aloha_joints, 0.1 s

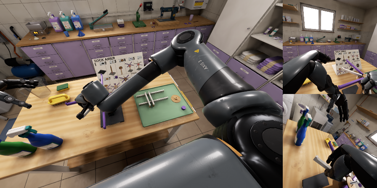R joints 91 36 -100 117 37 -50 84, 474 144 252, 7 4 -100, 74 67 8, 16, tips 16 31 123, 25 64 125, 6 63 125, -13 40 63. L joints -6 72 17 114 107 -52 18, 539 333 378, 7 -69 -72, -99 7 -16, 96, tips 17 13 122, 29 -106 123, 6 -107 125, -18 -107 121. Torso joints 847. Base. Head -20 52. Camera 121 -26 716, 58 -21 -78, -34 -94 0
[-0.111, 1.263, 0.299, 1.983, 1.874, -0.903, 0.314, 1.00, 0.017, 0.013, 0.122, 0.029, -0.106, 0.123, 0.006, -0.107, 0.125, -0.018, -0.107, 0.121, 1.588, 0.626, -1.744, 2.034, 0.638, -0.869, 1.461, 0.17, 0.016, 0.031, 0.123, 0.025, 0.064, 0.125, 0.006, 0.063, 0.125, -0.013, 0.040, 0.063, 0.847, 0.000, 0.000, 0.000, -0.350, 0.900]

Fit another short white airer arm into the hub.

[-0.112, 1.263, 0.299, 1.984, 1.874, -0.903, 0.314, 1.00, 0.017, 0.013, 0.122, 0.029, -0.106, 0.124, 0.006, -0.107, 0.125, -0.018, -0.107, 0.121, 1.597, 0.635, -1.737, 2.045, 0.653, -0.872, 1.455, 0.17, 0.016, 0.031, 0.123, 0.025, 0.063, 0.125, 0.006, 0.063, 0.125, -0.013, 0.041, 0.066, 0.847, 0.000, 0.000, 0.000, -0.349, 0.900]
